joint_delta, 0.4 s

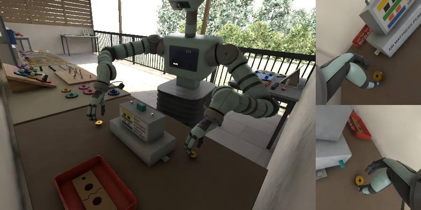R joints 76 49 -67 90 69 -67 67, 623 -125 826, 0 0 -100, 96 27 0, 40, tips 13 13 104, 20 66 105, 6 66 105. L joints 29 53 -12 111 71 -87 45, 529 294 825, 0 0 -100, -97 24 0, 40, tips 13 -13 105, 20 -66 105, 5 -66 105. Torso joints 187. Base. Camera 947 408 1185, -74 -50 -44, -59 81 7

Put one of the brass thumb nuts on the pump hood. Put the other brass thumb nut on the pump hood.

R498498500498497502501501t500500500i500500500m500500500 L500500500500500500500501t500500500i500500500m500500500 B500500500
